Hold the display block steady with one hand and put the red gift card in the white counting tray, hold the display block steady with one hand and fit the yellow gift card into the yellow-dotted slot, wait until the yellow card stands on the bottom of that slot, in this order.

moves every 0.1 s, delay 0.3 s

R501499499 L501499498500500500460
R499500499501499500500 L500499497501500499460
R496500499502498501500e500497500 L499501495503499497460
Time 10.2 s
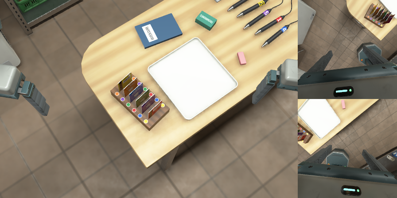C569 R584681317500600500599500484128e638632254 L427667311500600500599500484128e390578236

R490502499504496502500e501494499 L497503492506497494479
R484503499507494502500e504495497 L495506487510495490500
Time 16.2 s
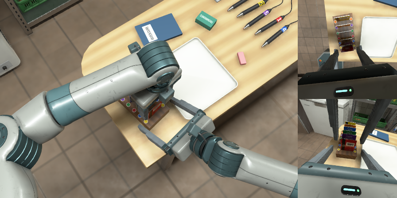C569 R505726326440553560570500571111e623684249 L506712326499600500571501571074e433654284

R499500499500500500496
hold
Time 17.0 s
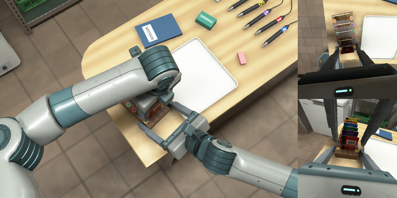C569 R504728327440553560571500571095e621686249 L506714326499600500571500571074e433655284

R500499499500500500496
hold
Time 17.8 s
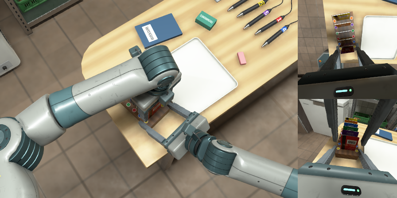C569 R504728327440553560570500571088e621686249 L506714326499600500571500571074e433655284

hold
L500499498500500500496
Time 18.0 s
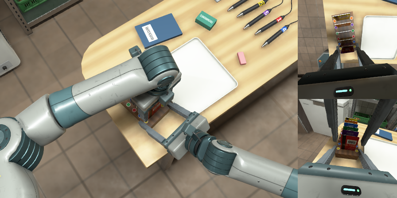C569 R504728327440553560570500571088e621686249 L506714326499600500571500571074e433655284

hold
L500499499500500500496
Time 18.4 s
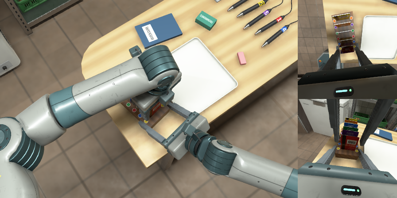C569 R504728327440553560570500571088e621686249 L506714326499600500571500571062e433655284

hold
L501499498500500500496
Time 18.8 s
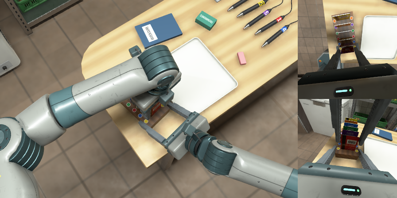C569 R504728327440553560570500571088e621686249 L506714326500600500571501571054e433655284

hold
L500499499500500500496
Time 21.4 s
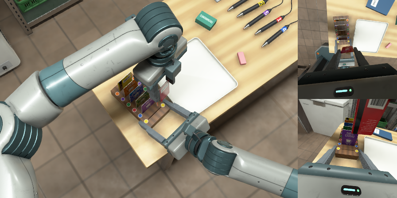C569 R504728327440553560571500571088e621686249 L513689332511599494561498580054e438640287

L534524532493483485500
L535530533494483485500
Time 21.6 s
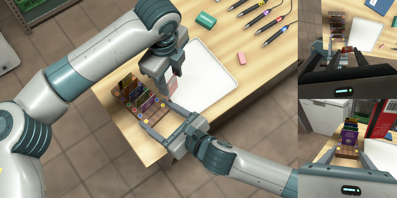C569 R504728327440553560571500571088e621686249 L518690337521597491553497585054e442642288

L535536534494483485500
L534538533494483485500
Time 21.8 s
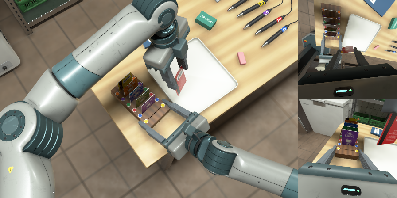C569 R504728327440553560571500571088e621686249 L524693343530595488544497590054e447645289

L527540526495485487500
L518541517497488490500e524521498
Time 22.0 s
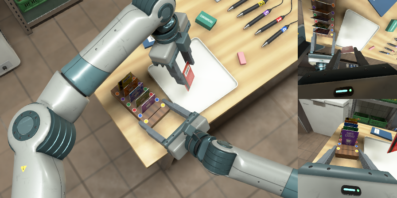C569 R504728327440553560571500571088e621686249 L530699349539591488535498594054e453649289

L508539508498492493500
L499536503499494495500
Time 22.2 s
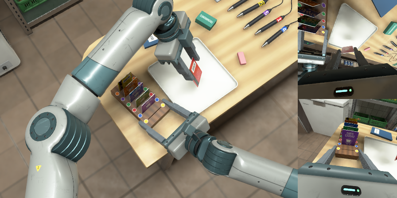C569 R504728327440553560571500571088e621686249 L535706354548587488526500597054e460653289

L492529501
L487524501
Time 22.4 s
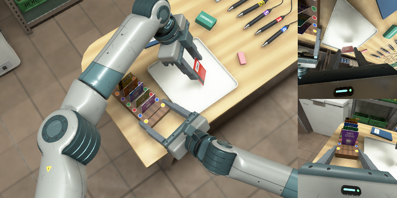C569 R504728327440553560571500571088e621686249 L537713356552585489520500598054e462657288

L486521500
L487522500500500501507
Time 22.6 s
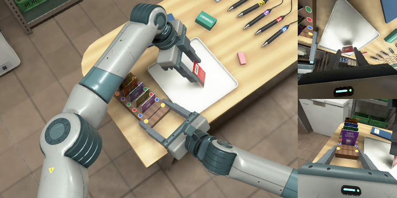C569 R504728327440553560571500571088e621686249 L536719357555583490517500598054e461660287

L489520500
L491517499500500501520
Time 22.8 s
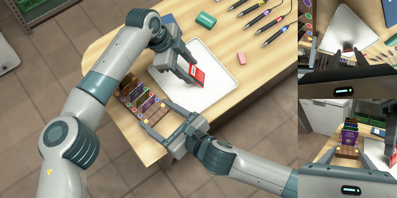C569 R504728327440553560571500571088e621686249 L534723357555583490517500599054e460662287

L494512498
L497504498500500500500
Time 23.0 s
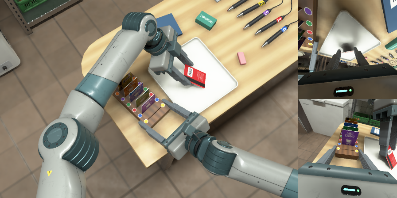C569 R504728327440553560571500571088e621686249 L532727358555583490517500598069e460664286

hold
hold
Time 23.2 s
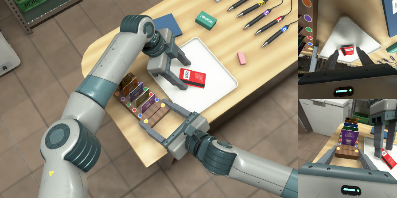C569 R504728327440553560571500571088e621686249 L531729358555583490517500598074e460665286

hold
hold
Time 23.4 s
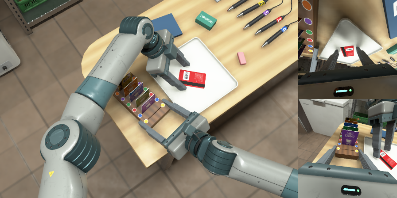C569 R504728327440553560571500571088e621686249 L530729358555583490517501598074e460665286

hold
hold
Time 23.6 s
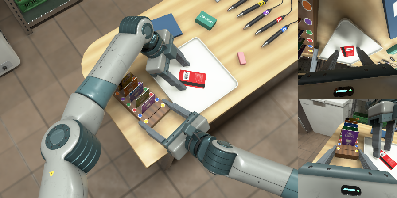C569 R504728327440553560571500571088e621686249 L531729358555583490517501598074e460665286

L500498497
hold
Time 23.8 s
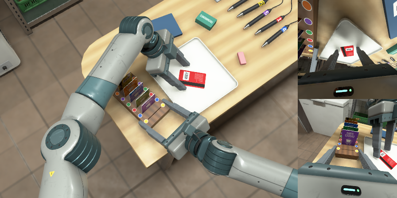C569 R504728327440553560571500571088e621686249 L531729358555583490517501598074e460665286

hold
hold
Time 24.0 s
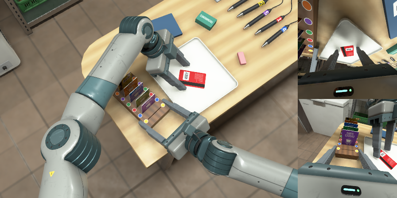C569 R504728327440553560571500571088e621686249 L531729358555583490517501598074e460665286

R500499499500500500504 L499492498501502502500
L498483498502504503500
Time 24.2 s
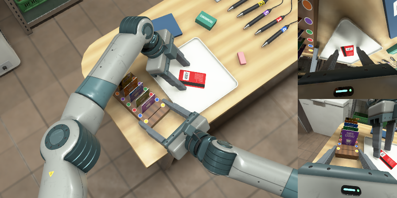C569 R504728327440553560571500571088e621686249 L531729358555583490517501598074e460665286

L493469496504508507500
L486459495505511510500
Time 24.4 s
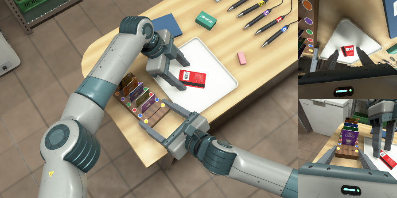C569 R504728327440553560571500571088e621686249 L530729358554583490518501598074e460665286

L478452493506513513500
L471451492507515513500
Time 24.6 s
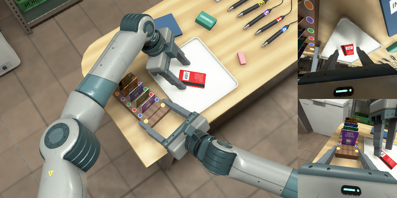C569 R504728327440553560571500571088e621686249 L530725358552585489521499598074e460662287

L466455490507515514500e484466505
L461462490507516514500
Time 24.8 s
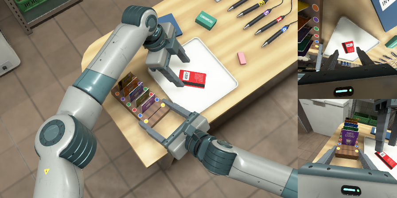C569 R504728327440553560571500571088e621686249 L525715357543590489530497595074e458657288

L457471489507516514500
L453480488506516514500
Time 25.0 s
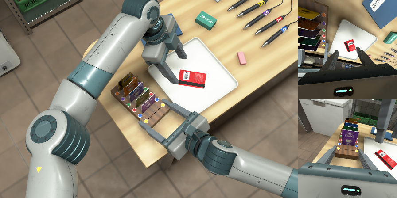C569 R504728327440553560571500571087e621686249 L520708355534593490539495592074e454652288

L449490487506515514500
L446496486506515514500
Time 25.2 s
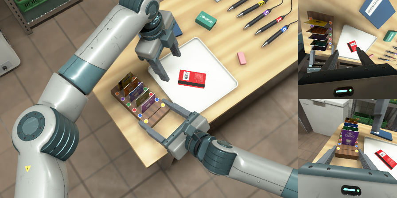C569 R504728327440553560571500571087e621686249 L514704354528596491546495589074e449647289

L445500486507515514500
L448501487506514513500e468495492
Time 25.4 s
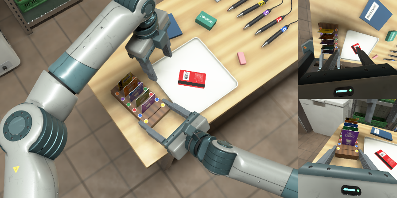C569 R504728327440553560571500571087e621686249 L504701352517598493556496583074e444645288

L458501490505512511500e475494493
L471500493503508508500
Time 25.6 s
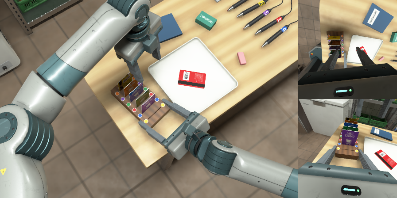C569 R504728327440553560571500571087e621686249 L496701350511599495562497579074e437644286

L485500495
L494499497500502502500
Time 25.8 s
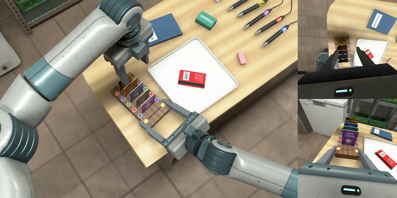C569 R504728327440553560571500571087e621686249 L487702348502600499569499573074e431643285

hold
hold
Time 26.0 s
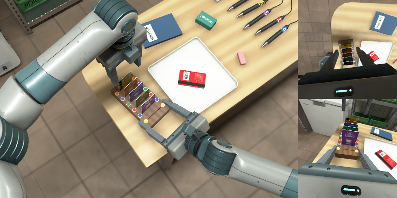C569 R504728327440553560571500571087e621686249 L484702348500600500570500571074e428643284

hold
hold
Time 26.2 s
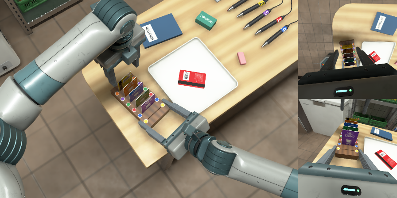C569 R504728327440553560571500571087e621686249 L484702348500600500571501571074e428643284

hold
L501499499
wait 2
L501507499
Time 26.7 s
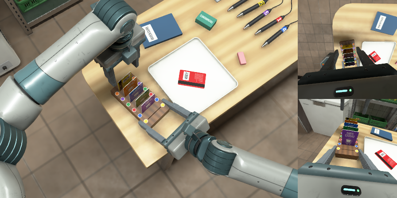C569 R504728327440553560571500571087e621686249 L484702348500600499571501571074e428643284

L501517499
L501531499501500500500
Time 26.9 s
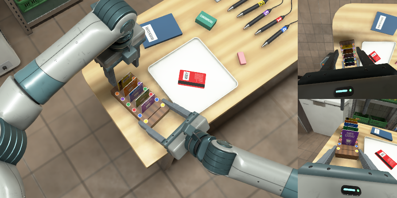C569 R504728327440553560571500571087e621686249 L484702348500600499571501571074e428643284

L501539499
L501538499
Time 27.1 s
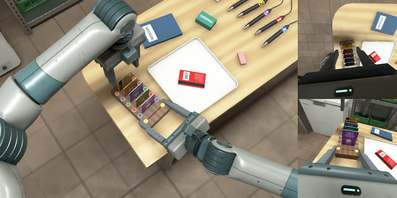C569 R504728327440553560571500571087e621686249 L484706348500600499571501571074e428644284

L500530499
L501517499
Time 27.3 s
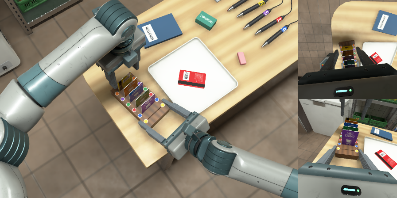C569 R504728327440553560571500571087e621686249 L484713348500600500571500571074e428647283

L501508498
L501501499
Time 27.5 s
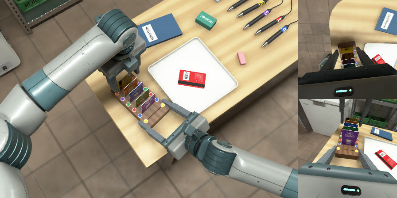C569 R504728327440553560571500571087e621686249 L484718348500600500571500571074e429651283

hold
hold
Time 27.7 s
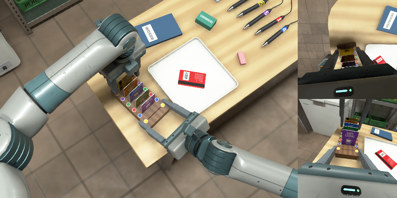C569 R504728327440553560570500571087e621686249 L484719348500600500571500571074e429652283

L500498499500500500496
hold
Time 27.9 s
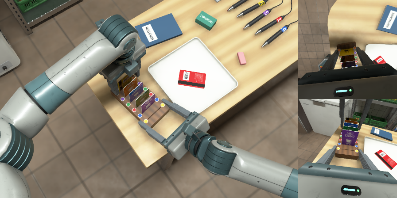C569 R504728327440553560570500571087e621686249 L484719348500600500571500571074e429652283

L501498499500500500496
L501499498
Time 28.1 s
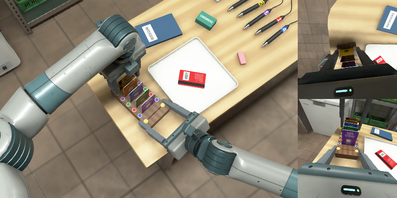C569 R504728327440553560570500571087e621686249 L484719348500600500571500571070e429652283

L501499498500500500496
hold
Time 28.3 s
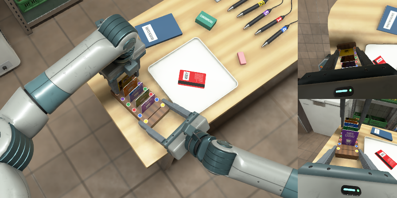C569 R504728327440553560570500571087e621686249 L484719348500600500571500571067e429652283

L500499499500500500496
hold
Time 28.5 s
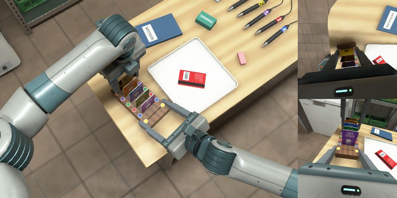C569 R504728327440553560570500571087e621686249 L484719348500600500571500571063e429652283

L501499499500500500496
hold
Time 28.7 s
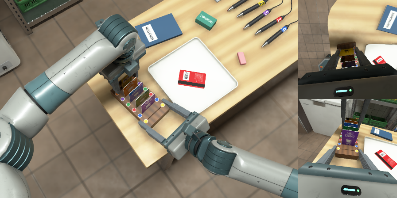C569 R504728327440553560570500571087e621686249 L484719348500600500571500571059e429652283

L501498499501500500496
hold
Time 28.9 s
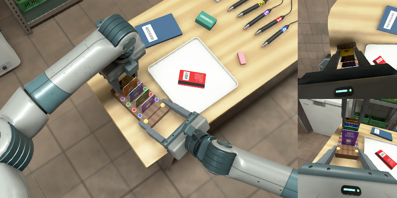C569 R504728327440553560571500571087e621686249 L484719348500600500571500571055e429652283

L501499499501500500496
hold
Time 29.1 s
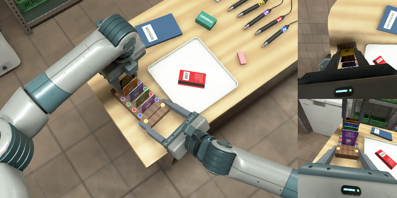C569 R504728327440553560571500571087e621686249 L484719348500600500571500571054e429652283

L501496499
L501491499
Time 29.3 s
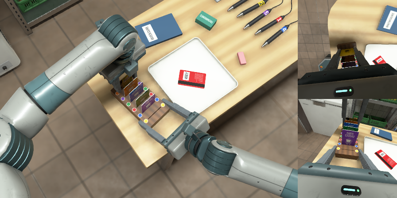C569 R504728327440553560571500571087e621686249 L484719348500600500571500571054e429652283

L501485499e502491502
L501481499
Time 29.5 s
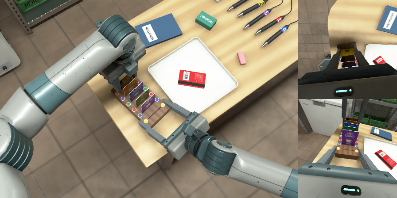C569 R504728327440553560571500571087e621686249 L484719348500600500571500571054e429652283

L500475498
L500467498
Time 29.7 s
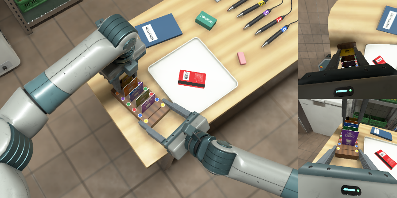C569 R504728327440553560571500571087e621686249 L484717348500600501571500571055e428651283

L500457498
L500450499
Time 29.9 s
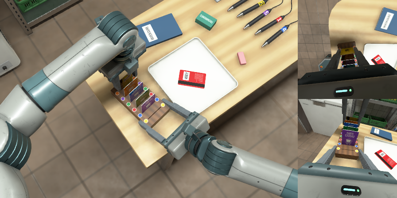C569 R504728327440553560571500571087e621686249 L484713348500600501571500571054e428649283

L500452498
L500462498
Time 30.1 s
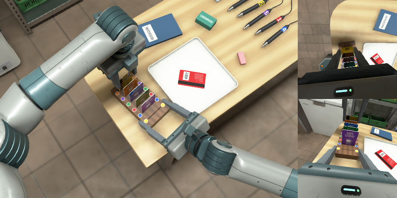C569 R504728327440553560571500571087e621686249 L484707348500600501571499571054e428646283

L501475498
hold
